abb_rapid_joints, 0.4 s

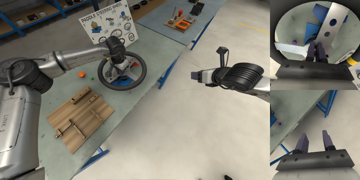R joints 99 74 -96 126 -115 61 47, 506 -329 183, 63 13 -76, 20 -98 0, 44. L joints 95 24 -98 85 -85 84 -154, 580 88 114, 0 0 -100, 58 82 0, 9. Torso joints 293. Base. Head 0 63. Camera 223 0 564, 45 0 -89, 0 -100 0
T_ROB_R: MoveAbsJ [98.6,74.5,-95.8,125.9,-114.9,60.7,46.8], vmax, fine, tool0;
T_ROB_R: g_MoveTo 44.0;
T_ROB_L: MoveAbsJ [94.6,23.6,-97.9,85.0,-85.3,84.2,-154.3], vmax, fine, tool0;
T_ROB_L: g_MoveTo 8.7;
Set_torso [292.9];
Set_base [0.0,0.0,0.0];
Set_head [-0.1,63.0];

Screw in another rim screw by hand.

T_ROB_R: MoveAbsJ [98.5,74.5,-95.9,125.9,-115.1,60.5,46.9], vmax, fine, tool0;
T_ROB_L: MoveAbsJ [95.0,23.5,-98.7,85.0,-84.9,83.7,-161.6], vmax, fine, tool0;
T_ROB_L: g_MoveTo 23.7;
Set_torso [294.4];
Set_base [-0.1,0.0,0.0];
